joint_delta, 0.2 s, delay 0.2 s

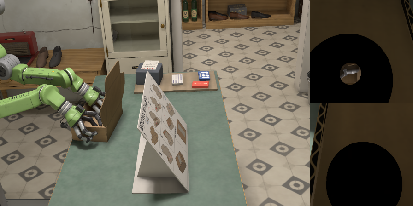R joints -23 -31 52 75 -9 -66 -33, 551 -99 35, 73 -10 -68, 14 99 1, 44, tips 18 -30 131, 18 30 131, -18 31 131, -18 -31 131. L joints -16 -30 56 65 -3 -55 -54, 581 114 18, 73 2 -68, 0 100 3, 8, tips 19 14 131, 18 -10 128, -18 -11 129, -18 13 130. Torso joints 771. Base. Camera 928 -1497 949, -8 87 -49, 100 6 -6

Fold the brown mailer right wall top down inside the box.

R506501494499486511496499t500500500i500500501m500500500r500501500 L503499488500492528497496t500496498i500501500m500503499r500499500 B500500500
